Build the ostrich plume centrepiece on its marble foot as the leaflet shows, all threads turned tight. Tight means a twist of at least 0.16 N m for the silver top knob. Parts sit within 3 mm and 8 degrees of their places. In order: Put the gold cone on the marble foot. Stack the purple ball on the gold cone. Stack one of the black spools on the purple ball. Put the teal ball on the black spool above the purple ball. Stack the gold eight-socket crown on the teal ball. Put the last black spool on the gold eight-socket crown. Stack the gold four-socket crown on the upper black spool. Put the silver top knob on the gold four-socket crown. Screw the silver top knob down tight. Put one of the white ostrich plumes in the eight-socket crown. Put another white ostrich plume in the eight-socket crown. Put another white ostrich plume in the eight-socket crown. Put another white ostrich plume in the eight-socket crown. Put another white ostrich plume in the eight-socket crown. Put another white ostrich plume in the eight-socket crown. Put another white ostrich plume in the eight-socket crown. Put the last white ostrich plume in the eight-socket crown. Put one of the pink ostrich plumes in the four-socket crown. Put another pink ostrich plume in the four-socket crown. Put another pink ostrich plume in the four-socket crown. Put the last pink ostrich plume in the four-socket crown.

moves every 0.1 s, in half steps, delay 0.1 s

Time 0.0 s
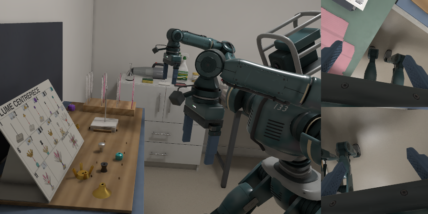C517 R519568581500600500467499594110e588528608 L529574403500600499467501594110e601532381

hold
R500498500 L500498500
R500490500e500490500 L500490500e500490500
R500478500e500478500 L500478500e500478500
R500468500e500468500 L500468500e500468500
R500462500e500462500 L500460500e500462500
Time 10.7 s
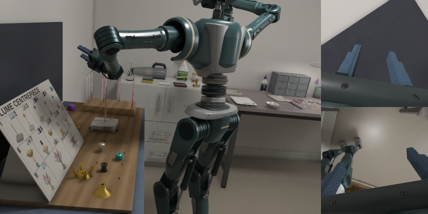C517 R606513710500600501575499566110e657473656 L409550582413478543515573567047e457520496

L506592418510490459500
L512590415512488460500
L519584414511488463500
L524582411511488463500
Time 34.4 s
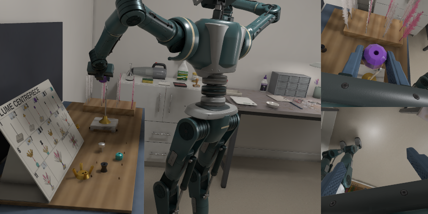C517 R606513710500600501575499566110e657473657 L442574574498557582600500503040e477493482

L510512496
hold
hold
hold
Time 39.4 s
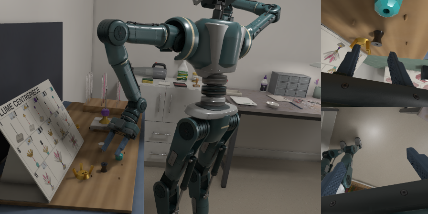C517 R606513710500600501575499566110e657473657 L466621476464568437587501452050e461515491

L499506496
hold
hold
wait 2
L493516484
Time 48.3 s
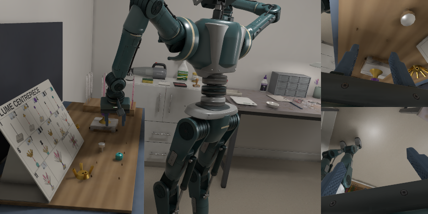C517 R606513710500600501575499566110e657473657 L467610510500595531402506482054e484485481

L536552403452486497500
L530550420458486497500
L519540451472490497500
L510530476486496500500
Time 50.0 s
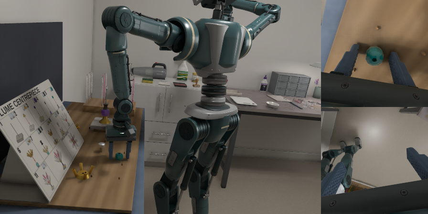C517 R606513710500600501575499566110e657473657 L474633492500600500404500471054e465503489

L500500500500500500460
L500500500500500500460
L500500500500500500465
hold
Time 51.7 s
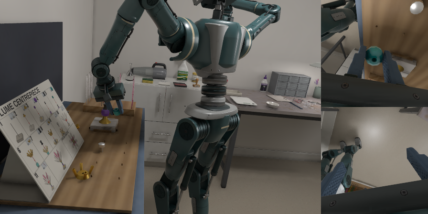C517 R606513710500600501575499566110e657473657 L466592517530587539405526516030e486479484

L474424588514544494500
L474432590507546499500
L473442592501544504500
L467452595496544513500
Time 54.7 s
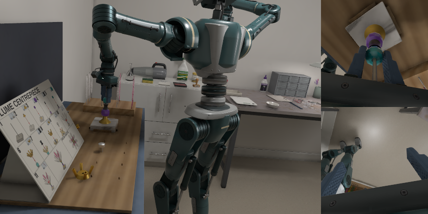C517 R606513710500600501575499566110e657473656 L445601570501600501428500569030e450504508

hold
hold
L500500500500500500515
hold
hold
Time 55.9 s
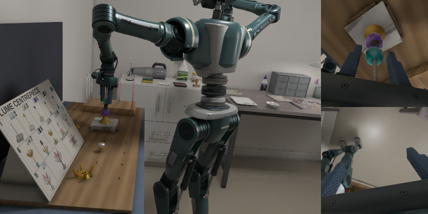C517 R606513710500600501575499566110e657473657 L445602570501600501428499569045e450504508

L486458491500510500540
L473456484500520500540e521514462
L449482469500536500540e519504470
L425514453500550500540
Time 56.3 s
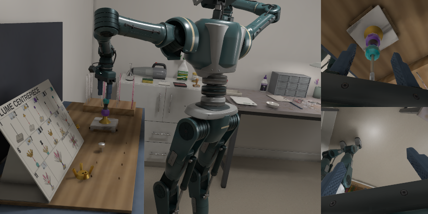C517 R606513710500600501575499566110e657473657 L441593568500600502436499577072e455506500

L415540446500554500533
L414552447499552501500
L420564450499548501500e516612476
L424570452499546501500e523640483
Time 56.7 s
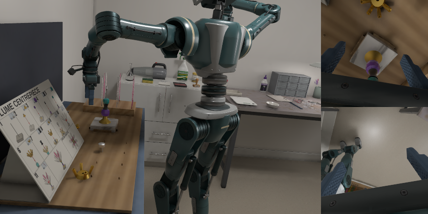C517 R606513710500600501575499566110e657473657 L423602557501600501470499595108e457519496

L437572462499544501500
L448570473499538501500
L468556484499526501500
L483536494500512503500
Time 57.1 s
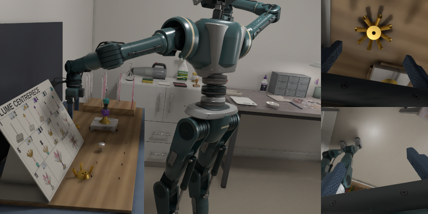C517 R606513710500600501575499566110e657473657 L410617550501600501499499600110e459539498

L493518499500504503500
hold
hold
hold
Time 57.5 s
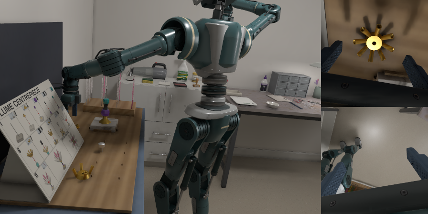C517 R606513710500600501575499566110e657473657 L409621549500600501503499600110e460541499

L500524497
L500546497
L501550499
L500540500
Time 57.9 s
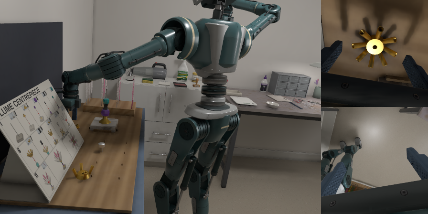C517 R606513710500600501575499566110e657473657 L409628549500600501503499600110e461546501

L500524500
hold
hold
L501500501500500500460
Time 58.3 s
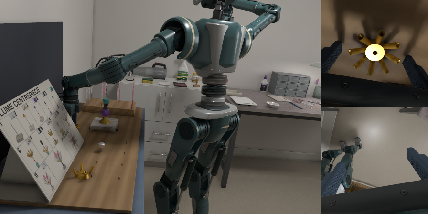C517 R606513710500600501575499566110e657473657 L409631549500600501503499600110e461548502

L500500500500500500460
L500500500500500500460
L500500500500500500460
L500500500500500500460
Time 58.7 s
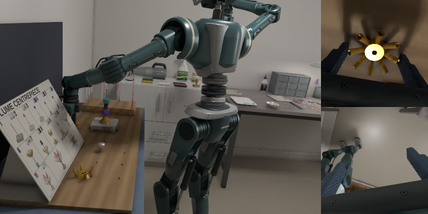C517 R606513710500600501575499566110e657473657 L409631549500600501503499600086e461548502

L500500500500500500490
L500500500500500500490
L500500500500500500490
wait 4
L501488499
L501474499
L503452500
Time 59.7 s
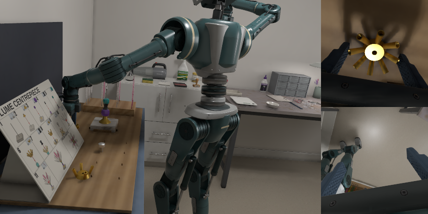C517 R606513710500600501575499566110e657473657 L409631549500600501503499600086e461547501

L507434504
L517416511e492436477
L527408519e492420477
L537406523500502500500
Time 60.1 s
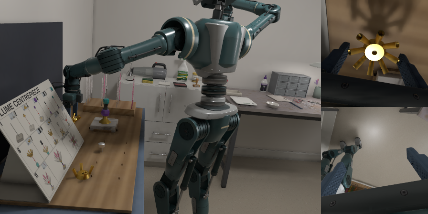C517 R606513710500600501575499566110e657473657 L411617550500600501503499600086e459537497

L541408527501506499500e479358510
L544410530500508497500e486352520
L545410529500510497500
L551412529500516497500
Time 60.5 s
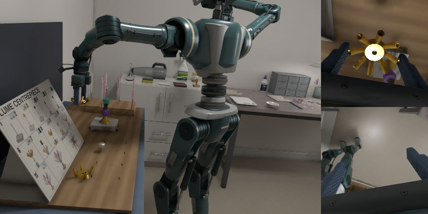C517 R606513710500600501575499566110e657473657 L421594556500600501507499600086e456503499

L554414531500518500500
L561424536500522500500
L566438541501526499500
L569464541501526499500e503482508
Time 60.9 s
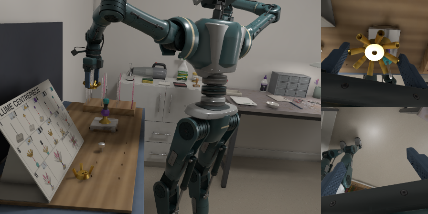C517 R606513710500600501575499566110e657473657 L433577564500600501523499597086e459491499

L563490538500522500500
L544508527500514500500
L521518513501506499500
L507514504501502499500
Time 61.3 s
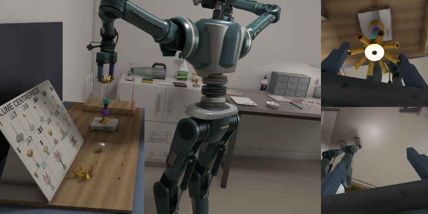C517 R606513710500600501575499566110e657473657 L445575571500600501536499593086e458491502

L501506501
hold
L500500500
hold
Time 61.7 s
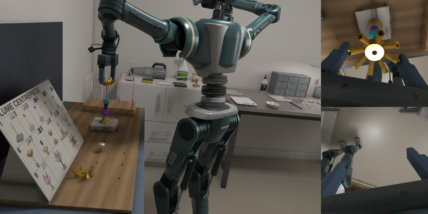C517 R606513710500600501575499566110e657473657 L445576571501600501536499593086e457491502

L500504500
L500508500
L500512500
L500520500
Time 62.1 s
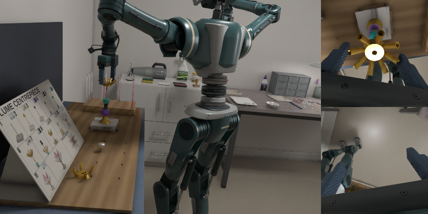C517 R606513710500600501575499566110e657473657 L445578571501600501536499593086e457492502

L500540500
L500560500
L500560500
L500550500
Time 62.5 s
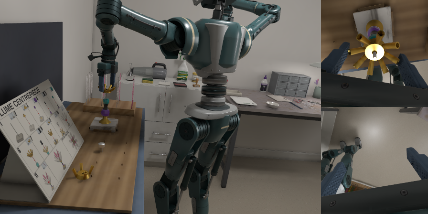C517 R606513710500600501575499566110e657474657 L445589571501600501536499593086e453497505

L500534500
L500518500
L500506500
hold
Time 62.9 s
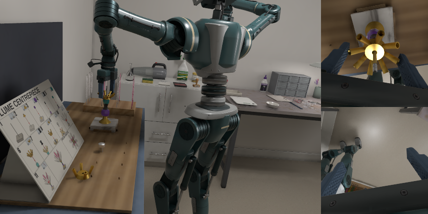C517 R606513710500600501575499566110e657474657 L445593571501600501536499593086e452499506

hold
L500502500500500500514
hold
hold
hold
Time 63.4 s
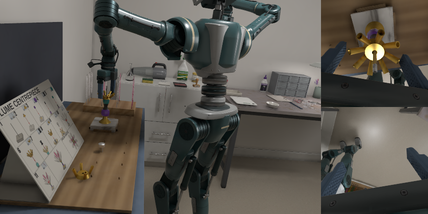C517 R606513710500600501575499566110e657474657 L445594571501600501536499593100e452499507

hold
hold
L500486500
L501470499
L501454499
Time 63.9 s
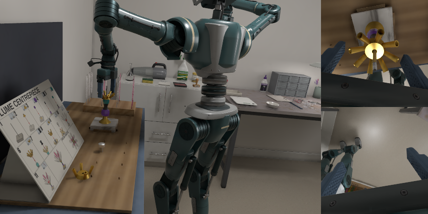C517 R606513710500600501575499566110e657474657 L445590571500600501536499593100e453498505

L499442496500498500460
L487438490503494503460e527466476
L470448481506486506460e531456478
L439478467507476510461e530464479
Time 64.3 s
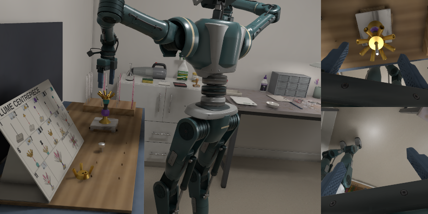C517 R606513710500600501575499566110e657473657 L442578569498600504531497595080e459492500

L414510456510470513500e523482483
L404536457511472511500e507508487
L405552467511476509500e490534493
L412568485508482506500
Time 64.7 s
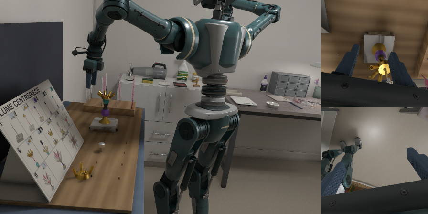C517 R606513710500600501575499566110e657473657 L423584560489599510511491599050e460493497

L421574505506488506500
L433570524504494507500
Re500502500 L446560534501498507500e496674504
L455552545499502510500e500664528
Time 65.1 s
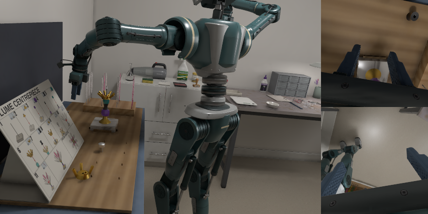C517 R606513710500600501575499566110e657474657 L408599564485598513506488599050e457523497

L454550570496510513500e494644562
L456550589494514514500
L457544599493516518500
L461540597493516521500
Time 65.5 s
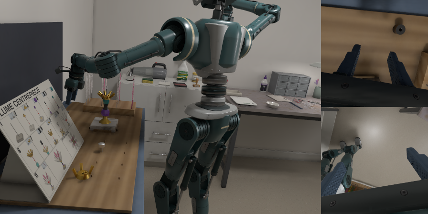C517 R606513710500600501575499566110e657474657 L400609579478597511515492599050e455545508

L468542582493512518500
L476544558494508514500
L486540531497504508500
L491528511
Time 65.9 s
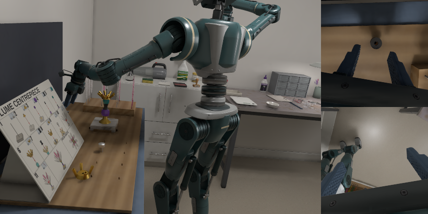C517 R606513710500600501575499566110e657474657 L393618594468594509523499597050e454556526

L497514503
hold
hold
hold
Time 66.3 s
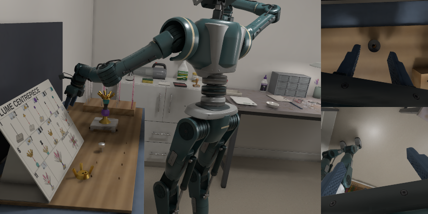C517 R606513710500600501575499566110e657474657 L393621595467594509523499597050e454558529

L494522500
L486542500
L484546501
L487536504
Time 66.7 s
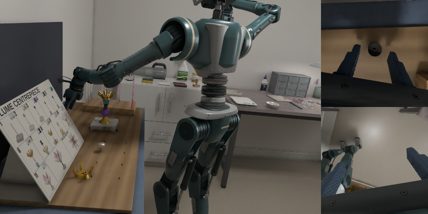C517 R606513710500600501575499566110e657474657 L391626595467594509523499597050e454559531

L493522501
hold
hold
L500500500500500500460
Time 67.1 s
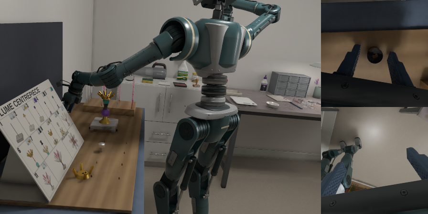C517 R606513710500600501575499566110e657474657 L390630595467594509524499597050e455561534

L500500500500500500460
L500500500500500500460
L500498500500500500463
hold
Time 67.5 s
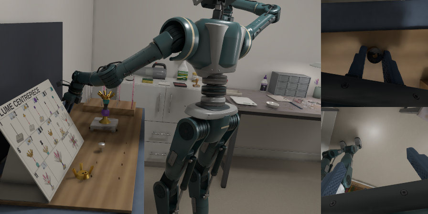C517 R606513710500600501575499566110e657474657 L390630595467594509524499597024e455561534

L500500500
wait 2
L500486500
L501470499
L504446490501492499500e496488476
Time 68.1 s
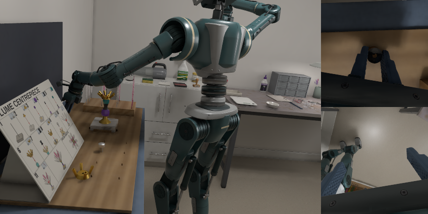C517 R606513710500600501575499566110e657474657 L390628595467594509524499597023e454560533

L509428480504482496500e496482465
L524418459509466492500e499472442
L541418439514450489500
L553422428513444490500
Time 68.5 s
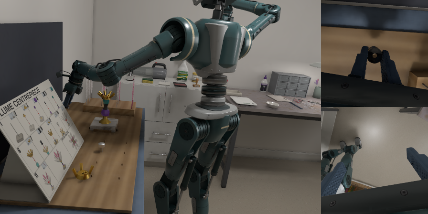C517 R606513710500600501575499566110e657473657 L394612589469595508504493600023e454554520

L558424428511446492500
L563426432511448494500
L563428438508450497500e513422425
L550442456504464496500
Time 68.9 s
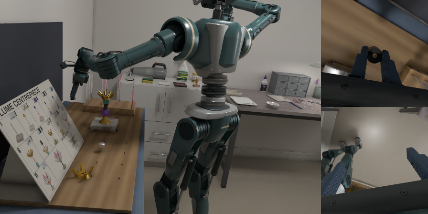C517 R606513710500600501575499566110e657473657 L406596573471596505465485592023e457539502

L534460475503476497500
L527470482501482499500
L526470483500484500500
L527470487500486500500e503458486
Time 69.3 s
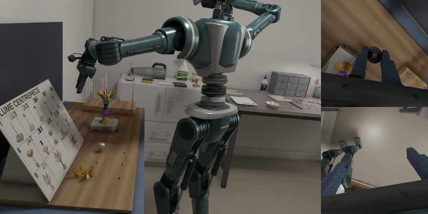C517 R606513710500600501575499566110e657473657 L413588568472596501449484585023e457529497

L541458487500482500500e514510483
L562438486499474499500e516532487
L575432490493472499500e497484500
L578442505487478499500
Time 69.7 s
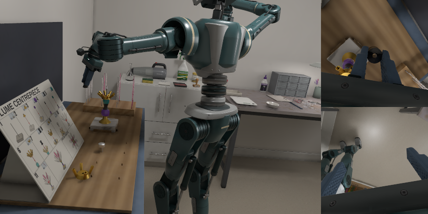C517 R606513710500600501575499566110e657474657 L423578564472596497437484576023e459528494

L575458516483484497500e467342541
L572488524482490496500e469332576
L569520530480496494500
L544534521486498494500
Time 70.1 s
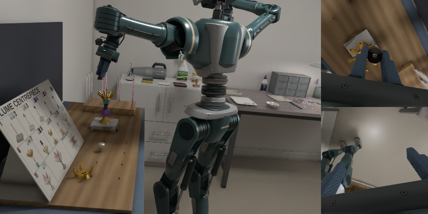C517 R606513710500600501575499566110e657474657 L439569567474595482428493569023e453500504

L516532510
L501520501
hold
hold
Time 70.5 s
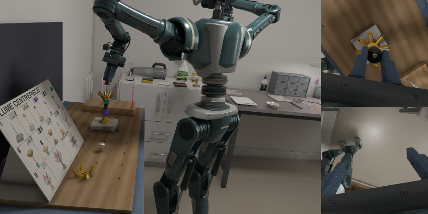C517 R606513710500600501575499566110e657474657 L445575570477594476427500568023e450491516

hold
L499502501
L499506501
L499512501
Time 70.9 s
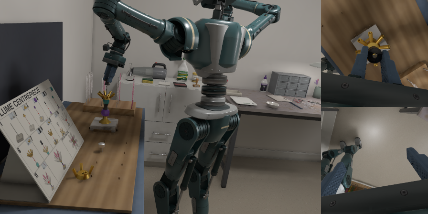C517 R606513710500600501575499566110e657474657 L445576570477594476427500569023e450491516

L500520500
L500534500
L500548500
L500548500
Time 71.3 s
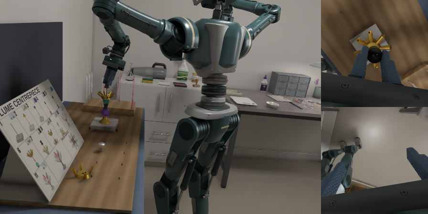C517 R606513710500600501575499566110e657474657 L445582570477594476427500568023e448492520

L500542500
L500528500
L500514500
hold
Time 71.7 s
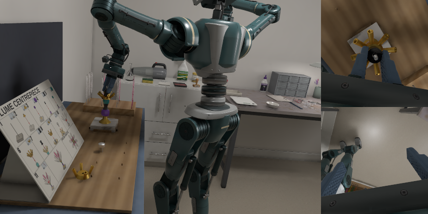C517 R606513710500600501575499566110e657474657 L445589570477594476427500568023e446494523

hold
hold
L500502500500500500515
hold
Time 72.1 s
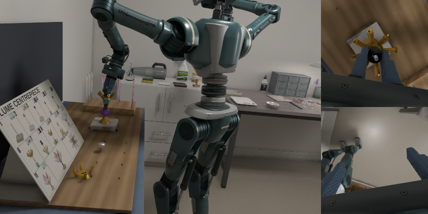C517 R606513710500600501575499566110e657474657 L445590570477594476427500568023e446494523

hold
hold
hold
hold
L501486499
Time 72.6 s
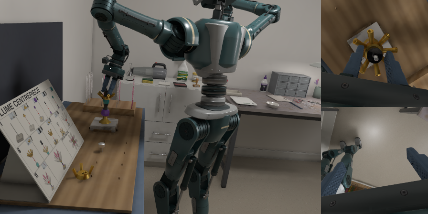C517 R606513710500600501575499566110e657474657 L445590570477594476427500568038e446494524

L500470500501498501500
L491454506507490501500
L483444508514478503540
L470452501524464507540e522530431
